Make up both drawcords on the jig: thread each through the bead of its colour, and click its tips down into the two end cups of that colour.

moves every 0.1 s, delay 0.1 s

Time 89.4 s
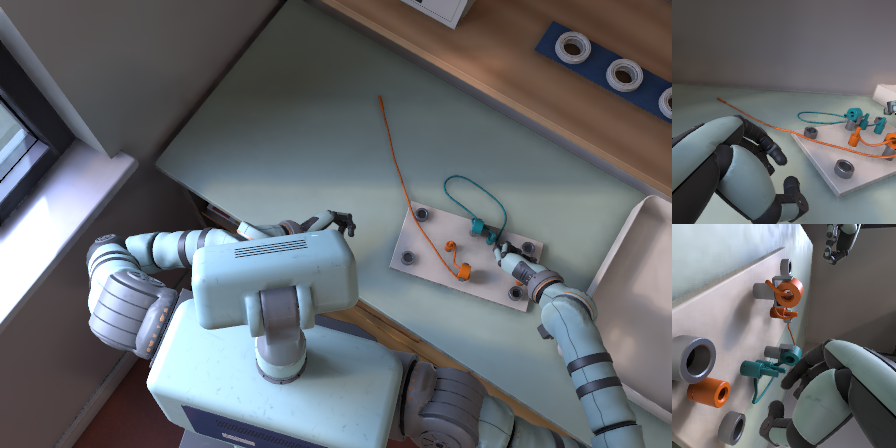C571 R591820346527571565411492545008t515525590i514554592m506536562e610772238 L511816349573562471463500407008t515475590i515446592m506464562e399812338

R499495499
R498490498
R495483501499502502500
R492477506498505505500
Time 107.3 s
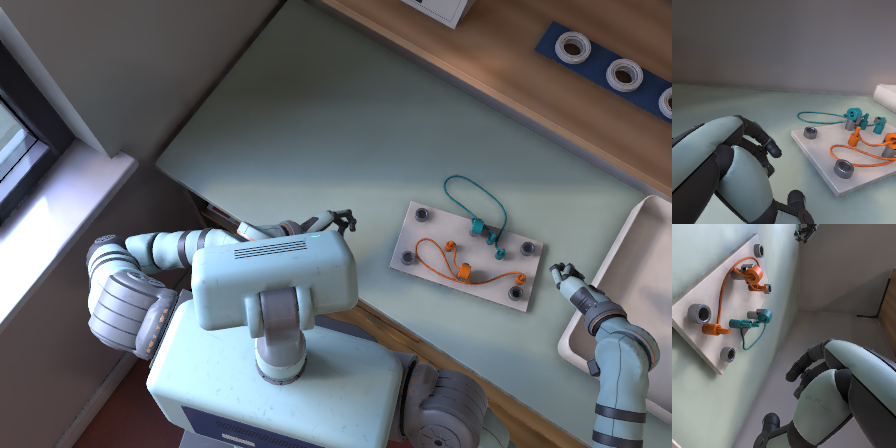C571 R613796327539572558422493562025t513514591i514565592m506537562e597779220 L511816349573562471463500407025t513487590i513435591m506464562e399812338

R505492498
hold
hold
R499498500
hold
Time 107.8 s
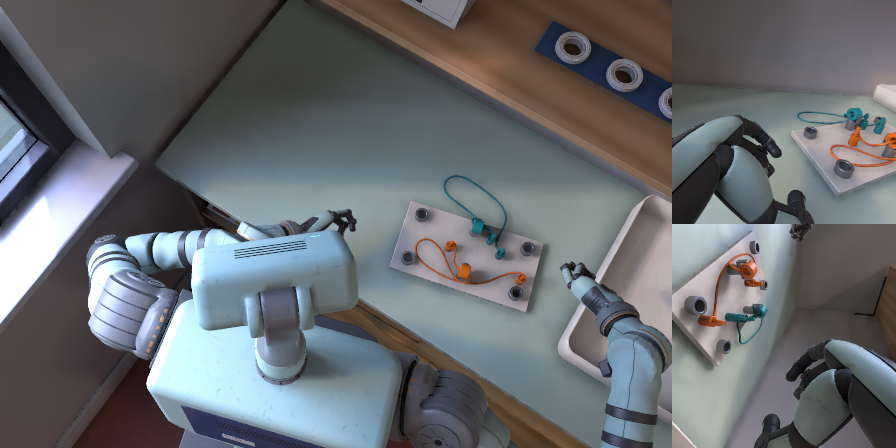C571 R615794326540571558422493562025t513513591i514565592m506537562e598777220 L511816349573562471463500407025t513487590i513435591m506464562e399812338

hold
hold
hold
hold
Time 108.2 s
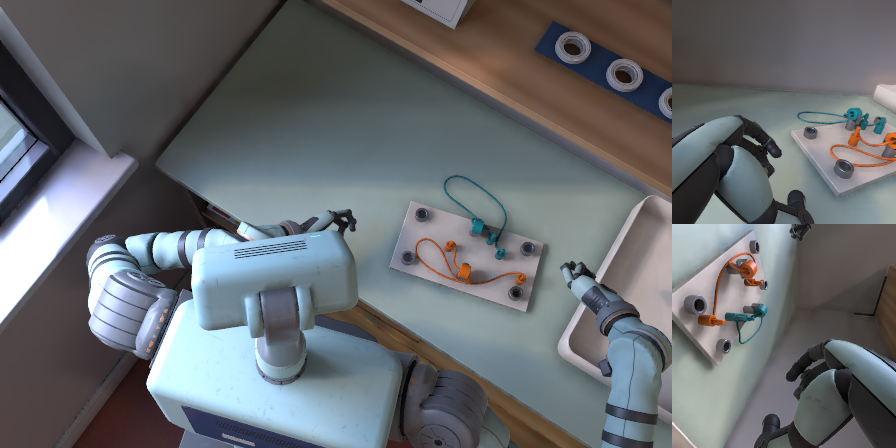C571 R615793327540571558422493562025t513513591i514565592m506537562e598777220 L511816349573562471463500407025t513487590i513435591m506464562e399812338

hold
hold
hold
hold
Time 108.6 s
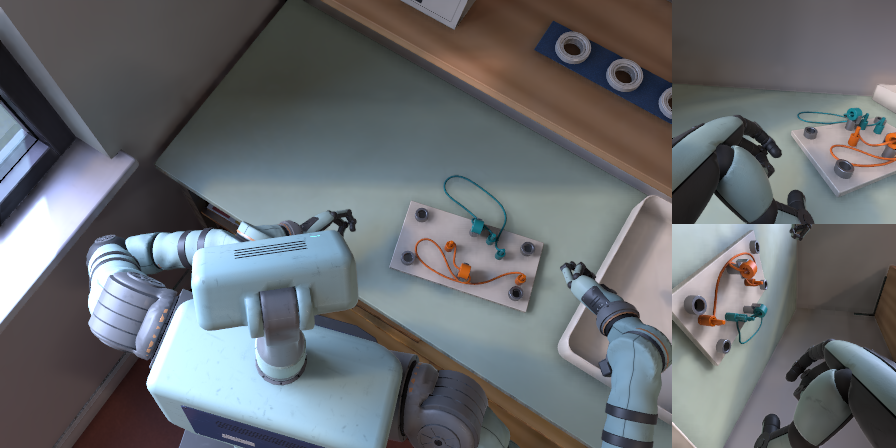C571 R615793327540571558422493562025t513513591i514565592m506537562e598777221 L511816349573562471463500407025t513487590i513435591m506464562e399812338

done
